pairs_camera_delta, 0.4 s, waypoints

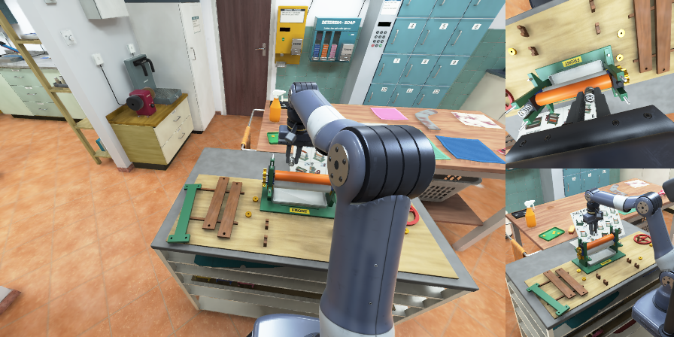R 138 -32 676, 0 75 66, -99 -9 10, 19. Base. Camera 662, 0 -75 -66

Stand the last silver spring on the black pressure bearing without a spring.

position x=-63 y=-20 z=+21 rotation rx=+0.1 ry=-0.2 rz=+0.2 grip=-10 | base forward=+0 left=+0 turn_left=+0.0
